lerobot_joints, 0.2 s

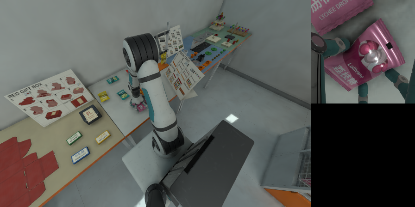R joints 14 31 122 0 27 -105, 479 -106 19, 0 0 -100, -1 100 0, 77, tips 0 -46 146, 108 -35 133, 28 38 146, -28 38 146, -108 -36 133. Torso joints 643. Base. Camera -5 137 799, 42 -39 -82, -68 -73 0
{"j1.pos": 14.3, "j2.pos": 30.6, "j3.pos": 122.5, "j4.pos": 0.1, "j5.pos": 26.9, "j6.pos": -105.1, "grip.pos": 49, "thumb_x.pos": 0.0, "thumb_y.pos": -46.1, "thumb_z.pos": 146.0, "index_x.pos": 108.4, "index_y.pos": -35.3, "index_z.pos": 132.8, "middle_x.pos": 27.7, "middle_y.pos": 37.7, "middle_z.pos": 146.4, "ring_x.pos": -27.8, "ring_y.pos": 37.9, "ring_z.pos": 146.4, "little_x.pos": -108.2, "little_y.pos": -35.5, "little_z.pos": 133.0, "t1.pos": 643.4, "forward.pos": 0.0, "left.pos": 0.0, "turn_left.pos": 0.0}

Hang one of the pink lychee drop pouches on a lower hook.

{"j1.pos": 14.9, "j2.pos": 27.5, "j3.pos": 122.8, "j4.pos": 0.9, "j5.pos": 29.5, "j6.pos": -104.9, "grip.pos": 47, "thumb_x.pos": 0.0, "thumb_y.pos": -44.6, "thumb_z.pos": 145.8, "index_x.pos": 106.3, "index_y.pos": -34.7, "index_z.pos": 134.3, "middle_x.pos": 26.9, "middle_y.pos": 36.5, "middle_z.pos": 146.4, "ring_x.pos": -27.1, "ring_y.pos": 36.7, "ring_z.pos": 146.4, "little_x.pos": -106.2, "little_y.pos": -34.5, "little_z.pos": 135.0, "t1.pos": 643.4, "forward.pos": 0.0, "left.pos": -0.2, "turn_left.pos": 0.0}
